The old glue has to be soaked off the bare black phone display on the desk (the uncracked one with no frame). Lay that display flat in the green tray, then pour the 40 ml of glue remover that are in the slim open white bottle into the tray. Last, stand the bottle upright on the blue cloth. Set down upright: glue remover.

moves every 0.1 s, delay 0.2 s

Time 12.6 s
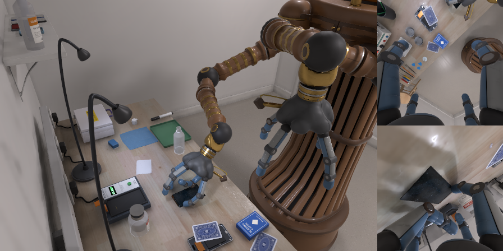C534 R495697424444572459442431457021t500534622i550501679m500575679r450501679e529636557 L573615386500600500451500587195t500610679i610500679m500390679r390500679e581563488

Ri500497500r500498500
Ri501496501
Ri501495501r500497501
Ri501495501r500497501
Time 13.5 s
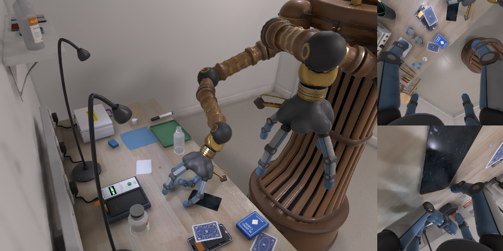C534 R495696424444572458442431457021t500534622i550499679m500575679r451499679e529636557 L573615386500600500451500587195t500610679i610500679m500390679r390500679e581563488

R501476501i500503499r500502499
R500467501e494483499
R500469500e495484497
R501478500i500501500e497489497
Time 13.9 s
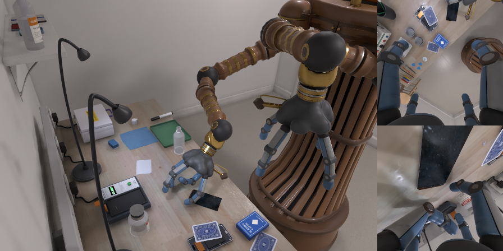C534 R495689424444572459442431457021t500534622i550498679m500575679r451499679e527632558 L573615386500600500451500587195t500610679i610500679m500390679r390500679e581563488

R501489500
R501495500
hold
R501499500
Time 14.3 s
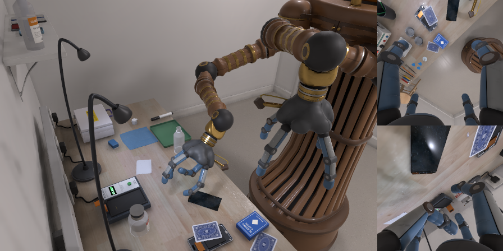C534 R495682424445572459442431457021t500534622i550500679m500575679r451500679e526628557 L573615386500600500451500587195t500610679i610500679m500390679r390500679e581563488

hold
R504499500500503500500 L505499497
R507499499500507500500 L509498493
R512499497500512501500 L515497486
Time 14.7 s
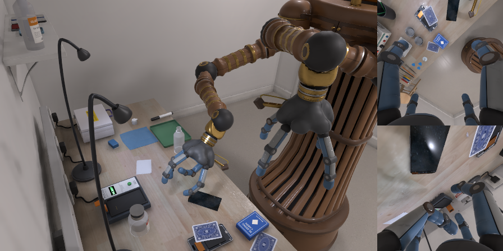C534 R496682424444572460441431458021t500534622i550500679m500575679r450500679e527629557 L573615385500600500451500587195t500610679i610500679m500390679r390500679e581563488

R517500496500518501500 L522497480e501494478
R522500494500522500500e517502457 L529496472
R524499494500525500500e521500451 L534494467
R524498494501527501500 L536494465
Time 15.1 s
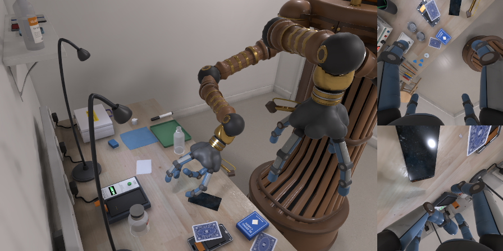C534 R502682423436572474433431473021t500534622i550500679m500575679r450500679e531630544 L582614377500600500451500587195t500610679i610500679m500390679r390500679e582560480

R524499494501527501500 L536494465
R524499494501527500500 L532495470e505497465
R524499495501527500500 L526495477e506496472
R522499496501525501500 L518496485
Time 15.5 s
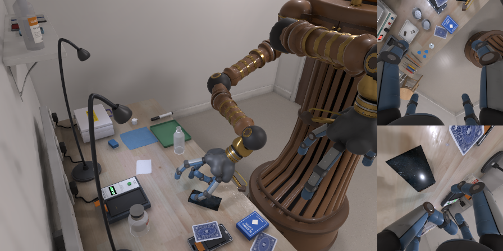C534 R511682421431573501427431501021t500534622i550500679m500575679r450500679e543631524 L596612361500600500451500587195t500610679i610500679m500390679r390500679e584557464

R519499497500521501500 L511497491
R514498498500516501500 L505497496
R509499500500510500500
R505499500500505500500 L500499502
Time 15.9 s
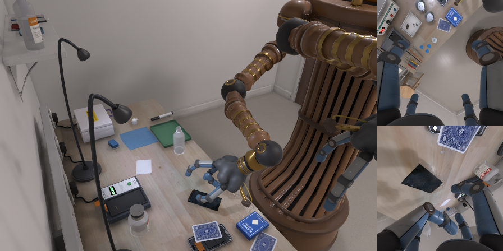C534 R519682420435572523432431524021t500534622i550500679m500575679r450500679e556630508 L602611356500600500451500587195t500610679i610500679m500390679r390500679e585557458

hold
hold
R500499502
hold
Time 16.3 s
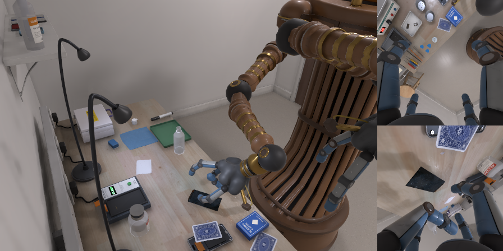C534 R521682420436572526433431527021t500534622i550500679m500575679r450500679e558629506 L602611356500600500451500587195t500610679i610500679m500390679r390500679e585557458

hold
hold
R500499502 L500498503
R500499503
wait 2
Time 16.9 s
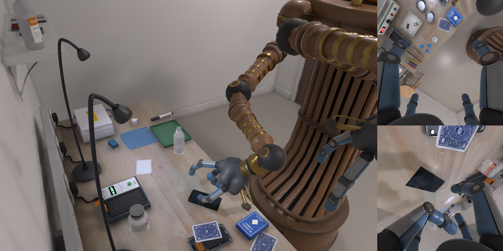C534 R521682420436572526433431527021t500534622i550500679m500575679r450500679e557629506 L602611356500600500451500587195t500610679i610500679m500390679r390500679e585557458

hold
R501504501e502498497
R500510501
R499518502
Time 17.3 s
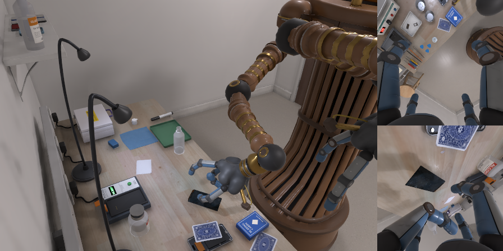C534 R521682420436572526433431527021t500534622i550500679m500575679r450500679e557629506 L602611356500600500451500587195t500610679i610500679m500390679r390500679e585557458

R499524502500499500500
R500525502
R500520502
R500514502
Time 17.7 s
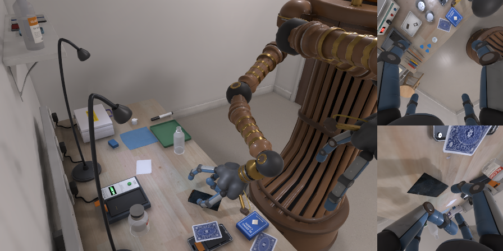C534 R520691420436572526433431526021t500534622i550500679m500575679r450500679e559633506 L602611356500600500451500587195t500610679i610500679m500390679r390500679e585557458

R501509501
R501504501
hold
Ri501496500r500498500
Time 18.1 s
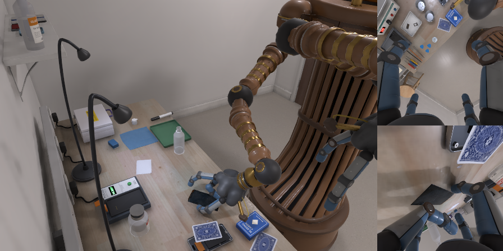C534 R520697420435572526433431526021t500534622i549502679m500575679r450501679e561636506 L602611356500600500451500587195t500610679i610500679m500390679r390500679e585557458

Ri501495500r499497501
Ri502493500r499496501
R500498501i502492501r499496501
R500497501i502492501r498496501
hold
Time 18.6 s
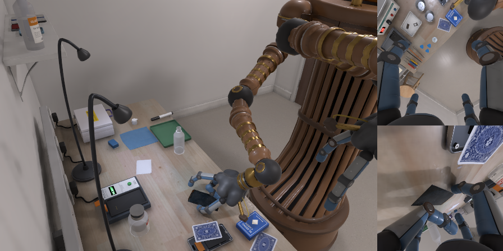C534 R520696420435572526433430526021t500534622i550500679m500575679r451500679e561635506 L602611356500600500451500587195t500610679i610500679m500390679r390500679e585557458

hold
hold
hold
Ri489503500r512503500
Ri492504502r508504502
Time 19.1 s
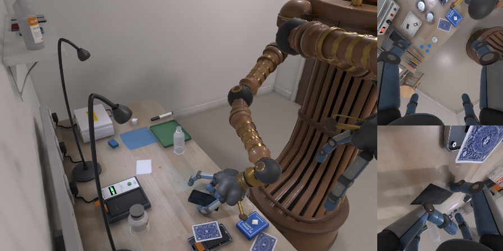C534 R520696420435572526433430526021t500534622i550497679m500575679r449497680e560635506 L602611356500600500451500587195t500610679i610500679m500390679r390500679e585557458

hold
Ri497502501
Ri497501501
Ri496502500
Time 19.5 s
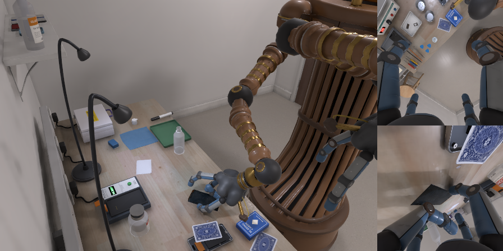C534 R520696420435572525433431526021t500534622i542501681m500575679r457501681e560635506 L602611356500600500451500587195t500610679i610500679m500390679r390500679e585557458

hold
Ri498501500
hold
hold
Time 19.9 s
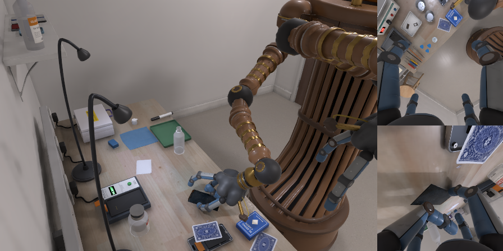C534 R520696420436572526433431526021t500534622i539503681m500575679r457501682e560635506 L602611356500600500451500587195t500610679i610500679m500390679r390500679e585557458

R501498502
hold
hold
R500499501
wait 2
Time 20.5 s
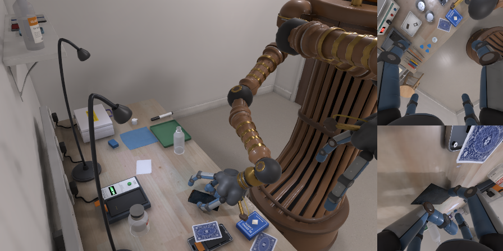C534 R520696420436572526433431526021t500534622i538503681m500575679r457501682e560635506 L602611356500600500451500587195t500610679i610500679m500390679r390500679e585557458

Ri488498498r513499498
Ri487497497r512499498
Ri491498498r513499498
Ri494498498r512499497
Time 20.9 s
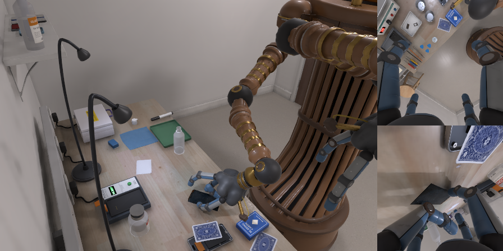C534 R520696420436572526433431526021t500534622i533502681m500575679r463501681e560635506 L602611356500600500451500587195t500610679i610500679m500390679r390500679e585557458

Ri490497496r515499496
Ri486496493r517498493
Ri484496493r518498493
Ri482496492
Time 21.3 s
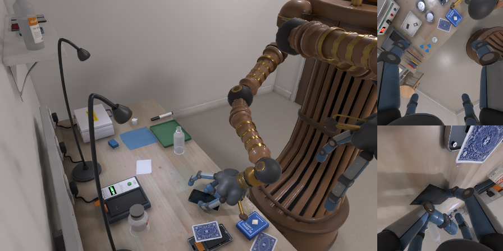C534 R520696420436572526433431526021t500534622i532500681m500575679r466500682e560635506 L602611356500600500451500587195t500610679i610500679m500390679r390500679e585557458

Ri482496492
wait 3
R501493502
R502485504500499500500e494493503
R503476510500498500500e486492510
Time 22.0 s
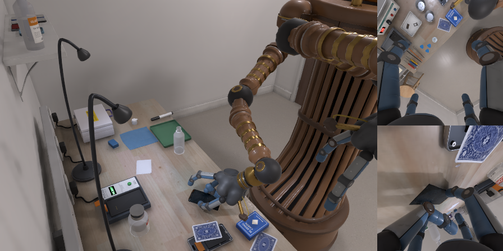C534 R520695420436572526433431526021t500534622i532497681m500575679r466499682e560635506 L602611356500600500451500587195t500610679i610500679m500390679r390500679e585557458

R505472516500498500500e483495514
R505477515500498500500e486497512
R504484510
R503492505
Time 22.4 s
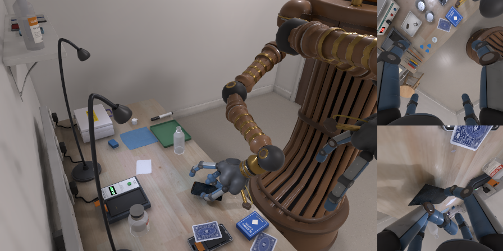C534 R522685425434572523432431524021t500534622i532495681m500575679r466499682e553633512 L602611356500600500451500587195t500610679i610500679m500390679r390500679e585557458

hold
R500499502500500500500
hold
hold
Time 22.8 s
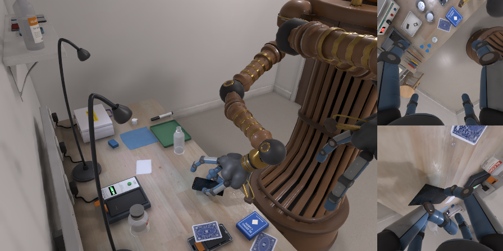C534 R522683426434572523432430523021t500534622i532495681m500575679r466499682e552632513 L602611356500600500451500587195t500610679i610500679m500390679r390500679e585557458

R497495504500499500500
R492489508500497500500
R484482514500495500500
R479476519500492500500
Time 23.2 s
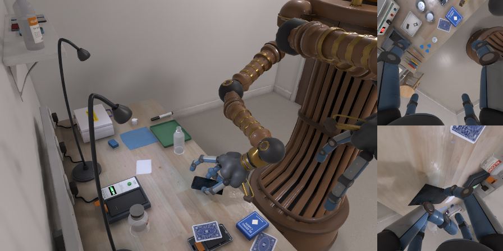C534 R521681428434572521432430522021t500534622i532495681m500575679r466499682e550632515 L602611356500600500451500587195t500610679i610500679m500390679r390500679e585557458

R473470524500490500500e471489534
R469467528500489500500e469485539
R466466530500489499500e469483543
R466467532500489499500
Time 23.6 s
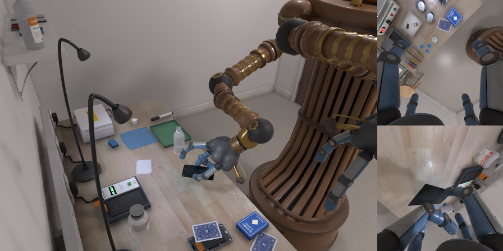C534 R509669437431572511429430512021t500534622i532495681m500575679r466499682e537627531 L602611356500600500451500587195t500610679i610500679m500390679r390500679e585557458

R467471537500489500500
R468476541500489500500e477491557
R469482545500489500500e481494559
R471487548500490500500e486498561
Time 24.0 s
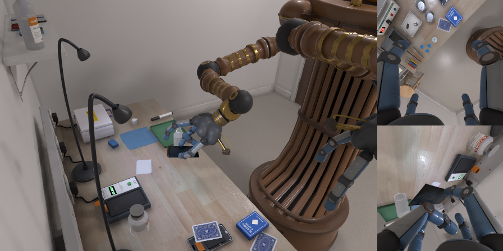C534 R495657452431572499428431499021t500534622i532495681m500575679r466499682e526622554 L602611356500600500451500587195t500610679i610500679m500390679r390500679e585557458

R473493550500491500500e491502562
R474497551500491500500e495502564
R475499551500492500500e499502564
R476499551500492500500e504504563
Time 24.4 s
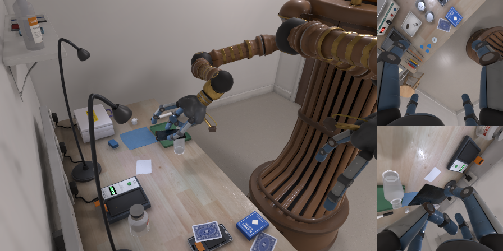C534 R482653472431572489429430488021t500534622i532495681m500575679r466499682e521622582 L602611357500600500451500587195t500610679i610500679m500390679r390500679e585557458

R477500551500491499500e509506563
R479503552500491499500e513506562
R484509552500492500500e518510560
R490517550500493500500e522513557
